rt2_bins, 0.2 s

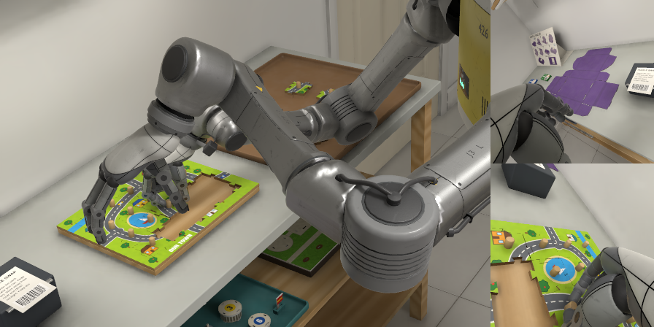R 687 -222 829, 0 0 -100, 100 -3 0, 0, tips 18 39 122, 19 63 124, 7 47 73, -11 45 66. L 694 224 1111, -1 0 -100, -97 -26 1, 104, tips 9 10 133, 25 -112 135, 6 -113 135, -11 -113 131. Base. Camera 570 1200 1764, -3 -85 -52, -99 9 -10

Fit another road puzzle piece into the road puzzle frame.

0 128 128 128 128 128 128 255 128 128 128 128 128 128 128 128 128 128 128 128 128 128 128 128 128 128 0 128 128 128 128 128 128 128 128 128 128 128 128 128 128 128
